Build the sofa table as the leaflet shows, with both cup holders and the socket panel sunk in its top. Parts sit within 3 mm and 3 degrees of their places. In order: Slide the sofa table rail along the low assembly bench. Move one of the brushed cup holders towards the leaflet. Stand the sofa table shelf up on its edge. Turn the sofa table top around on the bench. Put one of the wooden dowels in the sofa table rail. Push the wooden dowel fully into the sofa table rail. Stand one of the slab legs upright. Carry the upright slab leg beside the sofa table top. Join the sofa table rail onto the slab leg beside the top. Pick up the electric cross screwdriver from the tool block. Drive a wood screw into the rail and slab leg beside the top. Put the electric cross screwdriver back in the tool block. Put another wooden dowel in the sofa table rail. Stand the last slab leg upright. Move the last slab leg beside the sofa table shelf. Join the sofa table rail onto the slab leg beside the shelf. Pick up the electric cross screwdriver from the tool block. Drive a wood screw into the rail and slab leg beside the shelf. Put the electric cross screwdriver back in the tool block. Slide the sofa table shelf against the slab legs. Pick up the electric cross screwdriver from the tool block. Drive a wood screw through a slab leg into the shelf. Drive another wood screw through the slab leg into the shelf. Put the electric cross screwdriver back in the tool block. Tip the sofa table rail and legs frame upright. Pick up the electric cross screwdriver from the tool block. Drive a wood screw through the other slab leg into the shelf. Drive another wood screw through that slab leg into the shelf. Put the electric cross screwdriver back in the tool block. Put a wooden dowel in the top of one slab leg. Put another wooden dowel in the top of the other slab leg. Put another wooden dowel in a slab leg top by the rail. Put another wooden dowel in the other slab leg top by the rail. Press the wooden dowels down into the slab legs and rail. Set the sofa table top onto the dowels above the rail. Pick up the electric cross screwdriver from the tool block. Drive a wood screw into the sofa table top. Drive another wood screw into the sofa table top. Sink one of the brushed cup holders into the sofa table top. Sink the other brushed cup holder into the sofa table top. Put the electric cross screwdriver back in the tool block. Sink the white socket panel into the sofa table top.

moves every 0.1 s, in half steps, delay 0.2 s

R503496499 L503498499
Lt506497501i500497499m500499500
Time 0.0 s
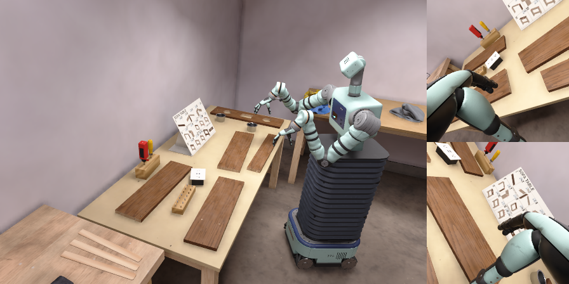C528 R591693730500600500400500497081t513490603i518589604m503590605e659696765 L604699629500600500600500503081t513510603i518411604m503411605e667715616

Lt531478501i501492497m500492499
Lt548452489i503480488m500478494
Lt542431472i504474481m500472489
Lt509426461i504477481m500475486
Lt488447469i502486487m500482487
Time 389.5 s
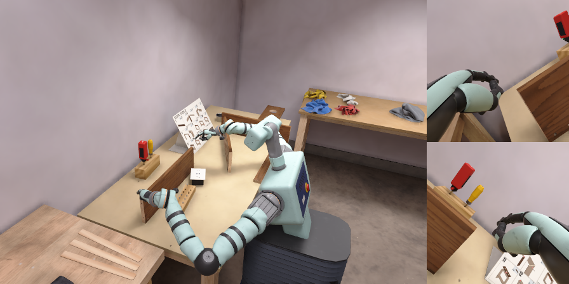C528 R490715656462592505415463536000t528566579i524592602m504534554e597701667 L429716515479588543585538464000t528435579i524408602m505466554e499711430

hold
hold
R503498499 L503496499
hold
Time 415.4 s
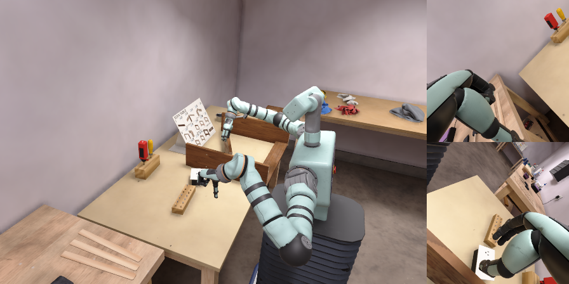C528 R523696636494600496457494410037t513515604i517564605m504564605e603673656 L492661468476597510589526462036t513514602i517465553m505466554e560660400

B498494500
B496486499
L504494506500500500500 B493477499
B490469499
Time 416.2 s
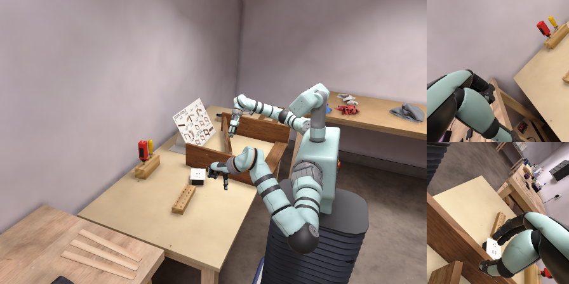C528 R536696650494600496456494410037t513515604i517564605m504564605e614673668 L504661482476597510589526461036t513514602i518465553m505466554e569660412

B482440497
B481437497
B480436497
B480436497
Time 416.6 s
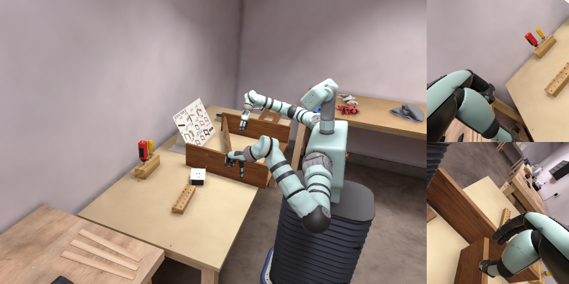C528 R552696668494600496456494411037t513515604i517564605m504564605e632673688 L518661501476597511588526461036t513514602i518465553m505466554e585660433

L504496499 B480437497
B481440497
B483443497
B484448497
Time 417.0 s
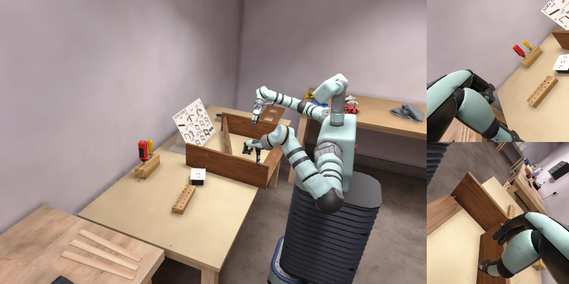C528 R576696694494600496455493411037t513515604i517564605m504564605e653673710 L541661528476597511588526460036t513514602i518465553m505466554e604660456

B486454498
B488461498
B490468498
B493477499
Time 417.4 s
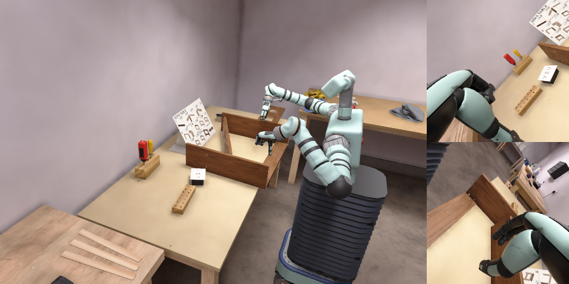C528 R592696713494600496454493411037t513515604i517564605m504564605e670673729 L556661547476597511587526459036t513514602i518465553m505466554e619660474

B496485500
hold
hold
hold
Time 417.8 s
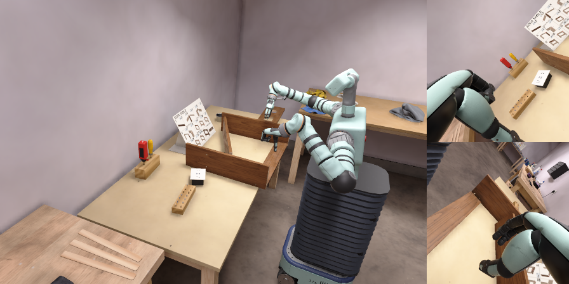C528 R599696720494600496454493412037t513515604i517564605m504564605e678673737 L562661554476597511587526459036t513514602i518465553m505466554e626660483

hold
hold
hold
hold
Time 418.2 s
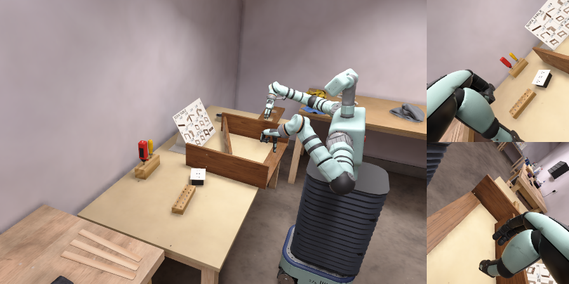C528 R598696719494600496454494411037t513515604i517564605m504564605e679673738 L561661553477597511587526459036t513514602i518465553m505466554e626660483

hold
hold
hold
R503500497499502497500t500498500i500502500m500502500 L504500501500502500500
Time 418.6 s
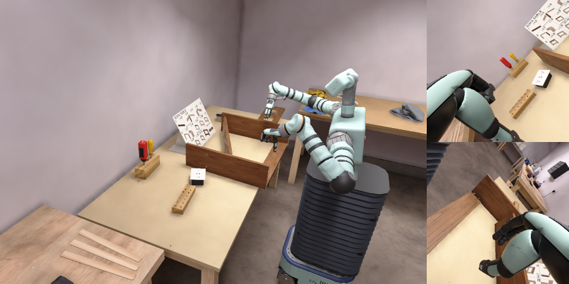C528 R598696720494600496454494411037t513515604i517564605m504564605e679673738 L561661553477597511587526459036t513514602i518465553m505466554e626660483

R504506493498506493500t500494500i500505500m500506500 L505506504500504500500
R506512487497512491500t500495500 L505512504500506500500
R507516483496516486500 L506518506501510498500
R507522477494520481500 L508522509501514498500
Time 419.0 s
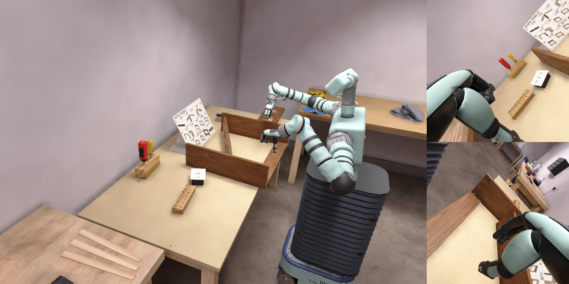C528 R599697718497600495451494413044t513511604i517567605m504567606e679673738 L562662554477597511586526457036t513514602i518465553m505466554e627661483

R509528473493524477500 L508528509503516499500
R509528471491526476500 L509532511503516499500
R510528470491528476500 L509532511501516498500
R512528470491528476500 L509530511500516500500
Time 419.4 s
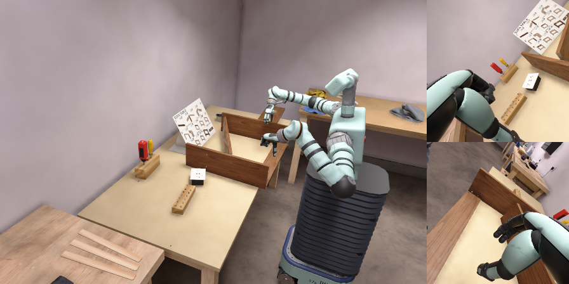C528 R600703713512599489436499423047t513509604i518569605m504570605e679674738 L563669556479597515582525448036t513514602i518465553m505466554e628665483

R512528470490528478500 L509532511500518500500
R512528468492528479500 L509532511501518498500
R512528468492528479500 L509532511501516498500
R512526468490528478500 L509532511501516498500
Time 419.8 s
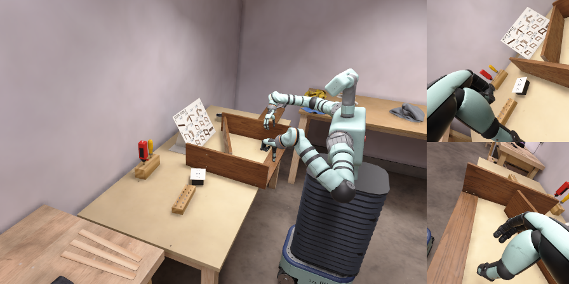C528 R603710706526594479422508439047t513509604i518569605m504570605e680675738 L565677559482597517574525438036t513514602i518465553m505466554e629671483

R513524466490528478500 L509532511503518499500
R513524466490530480500 L509532511501518498500
R513524466491530482500 L509532511501518498500
R515524467491530482500 L510534514501518498500
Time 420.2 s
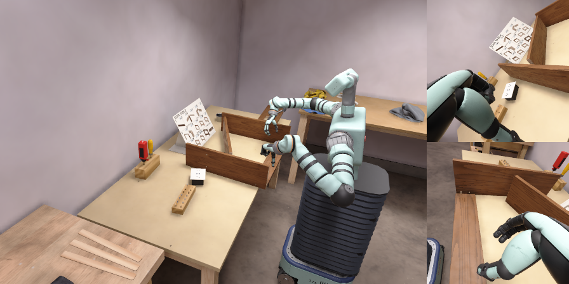C528 R606716698536587466412519456047t513509604i518569605m504570605e682676738 L566685562486597520566524429036t513514602i518465553m505466554e630676483

R515522467490530480500 L510532514501516498500
R512520468489530482500 L509532511501516498500
R512522468489530482500 L509532511503518499500
R513520466488532484500 L509532511503518499500
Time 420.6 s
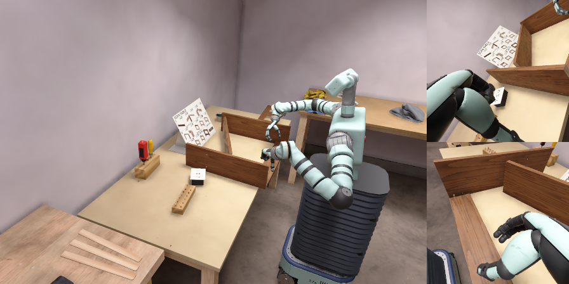C528 R608722690538578451408530476047t513509604i518569605m504570605e684677738 L568693565490597522556524421036t513514602i518465553m505466554e630680484

R513518466488532484500 L507532511501516498500
R514518469488530484500 L508532513501516498500e493524510
R514518469488530484500 L508532513500516500500e492526512
R512516470486532485500 L509530511500516500500
